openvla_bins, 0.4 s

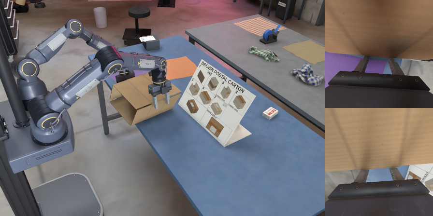R -3 -20 1551, 9 87 49, 83 -34 45, 60. L -212 -101 1876, 15 90 41, -83 34 -44, 60. Base. Camera 1083, 1 -79 -61

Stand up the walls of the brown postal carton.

117 111 136 116 134 121 139 128 127 128 110 135 118 139 128 128 128
